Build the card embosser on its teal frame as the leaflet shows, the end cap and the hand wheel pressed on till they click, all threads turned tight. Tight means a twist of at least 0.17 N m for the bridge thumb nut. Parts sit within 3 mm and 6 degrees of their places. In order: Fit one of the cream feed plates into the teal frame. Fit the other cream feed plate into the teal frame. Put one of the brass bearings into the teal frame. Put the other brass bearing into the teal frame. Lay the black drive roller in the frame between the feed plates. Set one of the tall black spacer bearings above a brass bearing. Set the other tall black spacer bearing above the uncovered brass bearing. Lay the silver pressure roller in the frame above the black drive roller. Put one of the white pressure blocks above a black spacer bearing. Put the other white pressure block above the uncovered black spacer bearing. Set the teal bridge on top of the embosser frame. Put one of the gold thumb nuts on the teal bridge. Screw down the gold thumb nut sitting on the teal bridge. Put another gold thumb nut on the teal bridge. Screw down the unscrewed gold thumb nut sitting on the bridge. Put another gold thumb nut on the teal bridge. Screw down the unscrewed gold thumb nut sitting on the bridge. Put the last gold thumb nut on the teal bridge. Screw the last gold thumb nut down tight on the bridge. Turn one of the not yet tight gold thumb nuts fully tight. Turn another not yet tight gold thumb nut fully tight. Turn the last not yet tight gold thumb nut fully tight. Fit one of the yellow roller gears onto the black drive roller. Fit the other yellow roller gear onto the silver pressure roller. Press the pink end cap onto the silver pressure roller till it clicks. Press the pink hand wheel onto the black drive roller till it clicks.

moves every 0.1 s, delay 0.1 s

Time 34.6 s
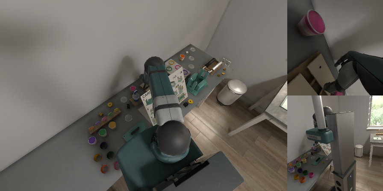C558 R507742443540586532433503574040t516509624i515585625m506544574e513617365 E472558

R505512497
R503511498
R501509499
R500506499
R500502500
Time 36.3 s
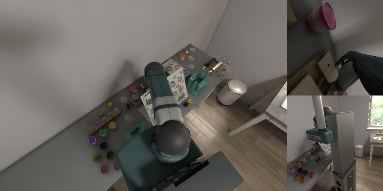C558 R507748444540583538431501572041t516508624i515585625m506544574e513624364 E472558

R498500501501500500500
R498500501501500500500
R499500501501500500500
hold
hold
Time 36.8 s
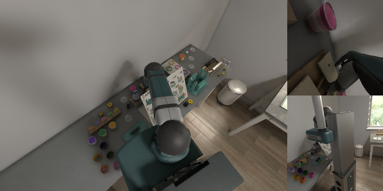C558 R506748444540583539430500572041t516508624i515585625m506544574e513625364 E472558

hold
Rt500505500i500495500
hold
Rt500505500i500495500
Rt500504500i500495500
Rt500503500i500496500
Rt500509499i501491499m500500498
Rt501515498i502485498m500500497
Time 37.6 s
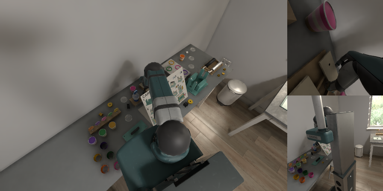C558 R506748444540583539430500572033t515513624i515580625m506544573e513625364 E472558

Rt501515498m500500497
Rt501517498i501483498m500500497
Rt501516498m500500497
Rm500500497
Rm500500497
hold
R500494500m500500497
R500485500
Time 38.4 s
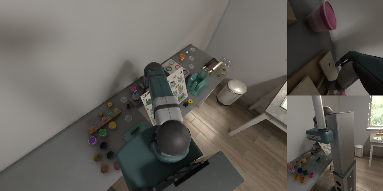C558 R506748444540583539430500572033t516513624i515579625m506544566e513624364 E472558

R500478500m500500497
R500475499
R500474500
R500474500
R501475500
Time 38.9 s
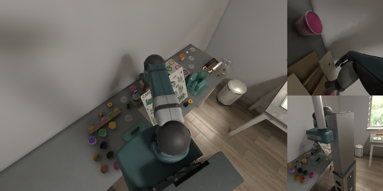C558 R506736444540583540430500572033t516513624i515579625m506544563e512614365 E472558

R501475500
R501474500
R500474500
R500474500
R500475500
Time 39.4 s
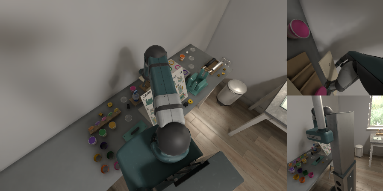C558 R506723444540583540430500572033t516513624i515579625m506544563e513600364 E472558

R501475500
R501474500
R501474500
R500475500
R500475500
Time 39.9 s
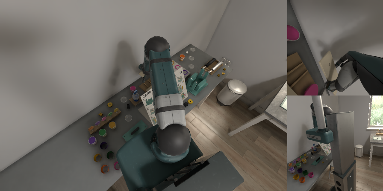C558 R506708444540583539430500572033t516513624i515579625m506544563e513586361 E472558

R500474501
R501474500
R501474500
R500474500
R500474500
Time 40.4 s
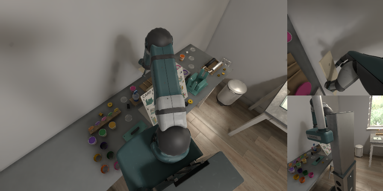C558 R506694444540583540430500572033t516513624i515579625m506544563e514575357 E472558

R502475500
R504475501
R506475501500501500500
R509476502500502500500
R513479502500502500500
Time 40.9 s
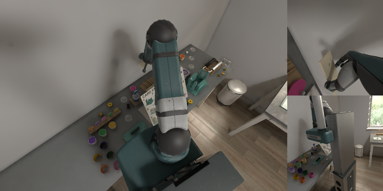C558 R508681445541582539431500572033t516513624i515579625m506544563e515566351 E472558

R517481502500503500500
R520484502500504500500
R523488503500504500500
R525492502500504500500
R525495502500504500500
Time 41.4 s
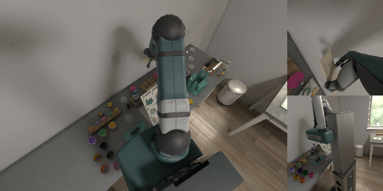C558 R519673446543583536436500577033t516513624i515579625m506544563e520561349 E472558

R526497502500505500500
R526497502500505500500
R527498501500504499500
R526498500500504499500
R526499500500505500500
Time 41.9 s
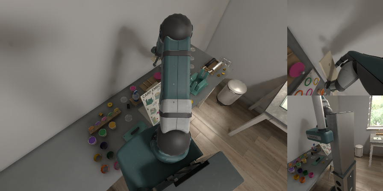C558 R531672446546582533442500581033t516513624i515579625m506544563e524561349 E472558

R526498500500505500500
R527499499500505500500
R526498498500505500500
R526499498500504500500
R526498498500504499500
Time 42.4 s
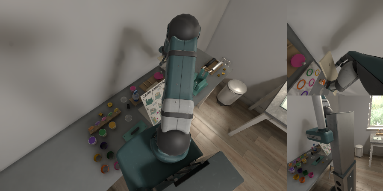C558 R544671446548583529449500586033t516513624i515579625m506544563e530561348 E472558

R526499497500504499500
R526498497500505500500
R526498496500505500500
R526498496500505500500t500517498m500501499
R526498496500505500500
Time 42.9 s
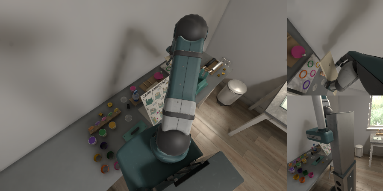C558 R558671444551583525456500590033t516513624i515579625m506544563e535561347 E472558

R526498496500505499500
R526498495500504499500
R526499494500504499500
R525499494500505500500
R525499494500505500500
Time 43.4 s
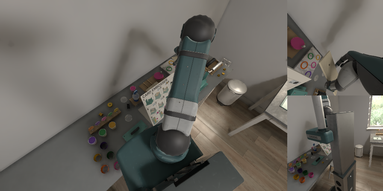C558 R573670441553582521464500593033t515514624i515579625m506545562e542561346 E472558

R525498493500505500500
R526498492500505500500
R525498492500504500500
R525499492500504499500
R525499492500504500500
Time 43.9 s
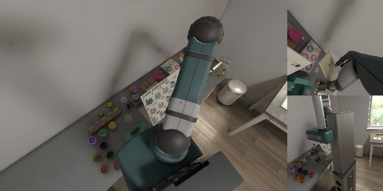C558 R585669437554582516472500596033t515514624i515579625m506545562e547560344 E472558

R525498491500505500500
R524498490500505500500
R524498490500504500500
R524499490500504500500
R524498490500504500500
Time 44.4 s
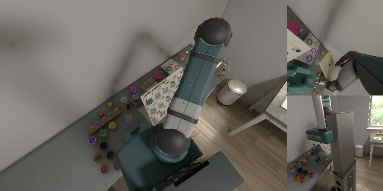C558 R597668433555583512479500598033t515514624i515579625m506545562e551560342 E472558

R524498489500504500500
R524498489500505500500
R524499488500504500500
R524499488500504499500
R523498488500504500500
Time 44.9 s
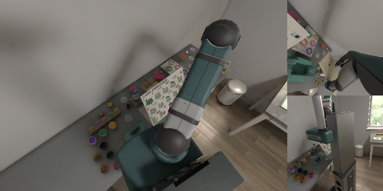C558 R609668427556583508487500599033t515514624i515579625m506545562e556560340 E472558

R523498487500505500500
R522498487500505500500
R522498486500504500500
R522498486500504500500
R522499486500504500500
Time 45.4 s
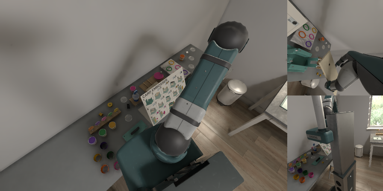C558 R621667420556583503495500600033t515514624i515579625m506545562e561560337 E472558

R522499485500504500500
R522499485500505500500
R521498485500504500500
R521498484500504500500
R521498484500504500500
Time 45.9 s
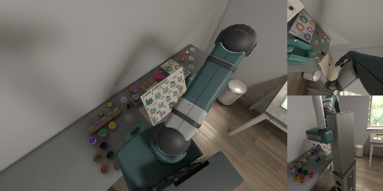C558 R633666411556583498503500600033t515514624i515579625m506545562e566560333 E472558

R521498484500504500500
R521499483500504500500
R520499483500504500500
R515499486500504500500
R508499493
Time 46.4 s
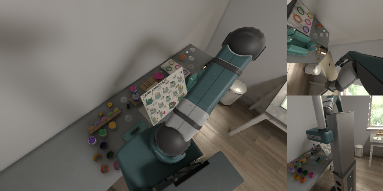C558 R642666404556583494511500599033t515514624i515579625m506545562e569560330 E472558

R502499498
hold
hold
R508499493500502500500
R516499486500503500500
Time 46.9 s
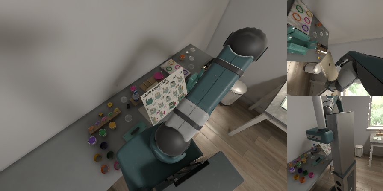C558 R644666402556583494512500599033t515514624i515579625m506545562e570560330 E472558

R519499482500504500500
R518498482500504500500
R518498481500504500500
R518498481500504500500
R518498481500504500500
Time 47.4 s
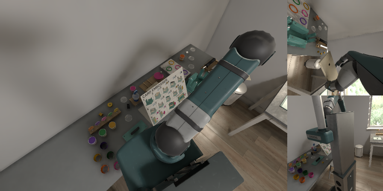C558 R653665393555583489519500598033t515514624i515579625m506545562e573560326 E472558

R518498481500504500500
R517499480500504500500
R517499480500505500500
R517499479500505500500
R516498479500504500500
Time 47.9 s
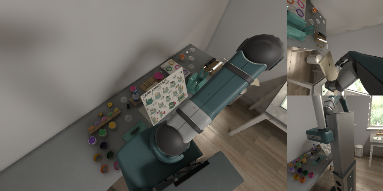C558 R663664382554583485528500596033t515514624i515579625m506545562e577560321 E472558

R516498479500504499500
R516498479500504499500
R515499479500504500500
R515498479500504500500
R515498478500505500500
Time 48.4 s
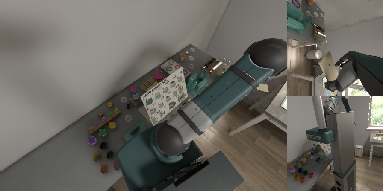C558 R671663371553583480535500594033t515514624i515579625m506545562e580560317 E472558

R514498478500505500500
R514498477500504500500
R513498478499504500500
R512499480499504500500
R509499484500503500500
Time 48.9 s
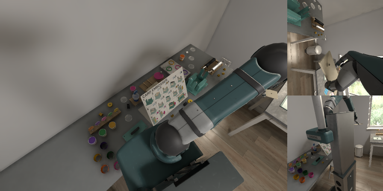C558 R677663360551583477542500591033t515514624i515579625m506545562e582560313 E472558

R505500490
hold
hold
hold
B500500502
B499500508
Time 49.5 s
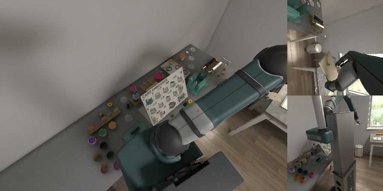C558 R679663357551583476544500590033t515514624i515579625m506545562e583560312 E472558

R500499500 B498500517
B498500527
B497500535
R499500501 B496500543
R499500501 B495500551
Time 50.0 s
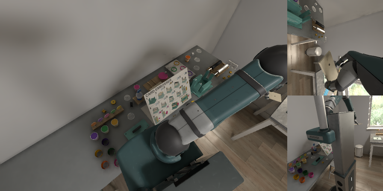C558 R679663357551583476544500590033t515514624i515579625m506545562e583560312 E472558

B495500559
Rt502516498 B494500564
R499500501 B494500570
B493500575
B493499579
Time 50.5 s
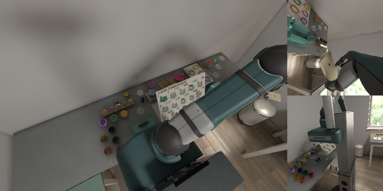C558 R679663357551583476543500590033t516513624i515579625m506545562e583560312 E472558

B492499582
B492499583
B492499584
B493499584
B493499584
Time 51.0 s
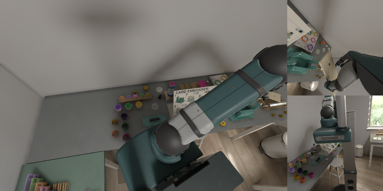C558 R679663358551583476543500590033t516513624i515579625m506545562e582560313 E472558

B493499581
B492499579
B493499574
B494499569
B494500564
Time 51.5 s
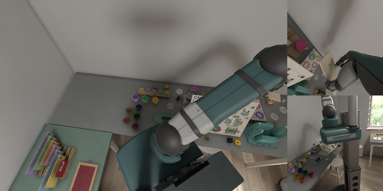C558 R679663357551583476543500590033t516513624i515579625m506545562e583560312 E472558

Rt500517498 B494500558
B495500551
R500499499 B497500542
B497500534
R500500500 B498500525
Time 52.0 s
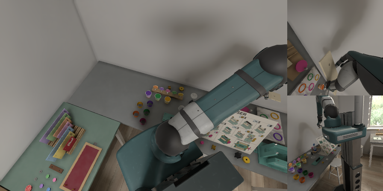C558 R679663357551583476543500590033t516514624i515579625m506545562e583560312 E472558

B498500517
R501500498 B499500508
B496500502
B488500500
B477500500
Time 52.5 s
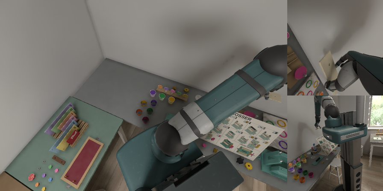C558 R679663357551582475544500590033t516514624i515579625m506545562e584560311 E472558

B467500501
B458500501
B449500502
B443500502
B437500503
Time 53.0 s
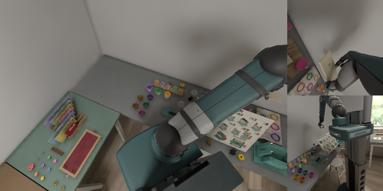C558 R680663357551582475544500590033t516514624i515579625m506545562e585560308 E472558

B433500503
B431500503
B431500503
B432500503
B434500503
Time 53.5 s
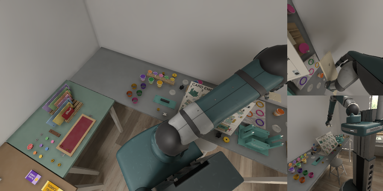C558 R679663357551583476544500590033t516514624i515579625m506545562e583560312 E472558

B438500502
B444500502
B452500502
B460500502
B469500501
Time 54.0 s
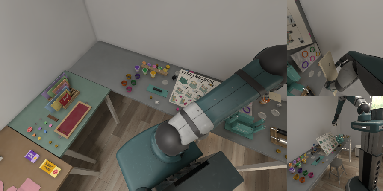C558 R679663357551583476544500590033t516514624i515579625m506545562e584560311 E472558

B479500501
B490500500
hold
hold
Rt499516498
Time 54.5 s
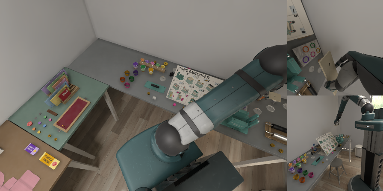C558 R679663357551583476544500590033t516514624i515579625m506545562e583560312 E472558

hold
hold
hold
hold
R499512499
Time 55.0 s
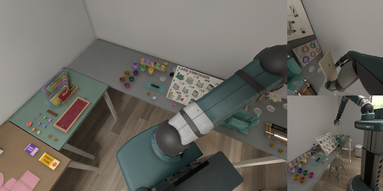C558 R679663357551583475544500590033t514514624i515579625m506545562e583560311 E472558

R499527498
R499541497500501500500
R499550497
R498555497501501500500t502516498
R498555496
